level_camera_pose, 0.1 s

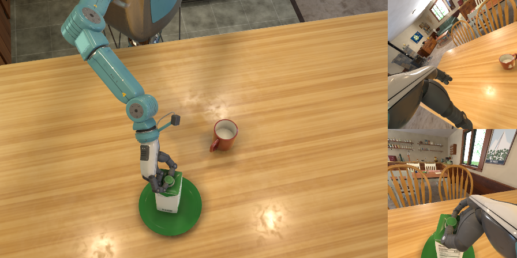R -14 1051 389, 56 79 -27, -42 -1 -91, 12, tips 19 28 106, 20 65 108, 6 44 63. L 187 849 961, 0 100 0, -85 0 53, 96, tips 15 12 123, 21 -106 124, 4 -106 125. Camera 1246, 4 88 47, 100 -5 0
R497763347556579473458499409012t500500500i500500500m500500500 L547712490500600500415500553096t500500500i500500500m500500500

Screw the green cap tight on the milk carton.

R496766347550579465444499417000t501521490i502479488
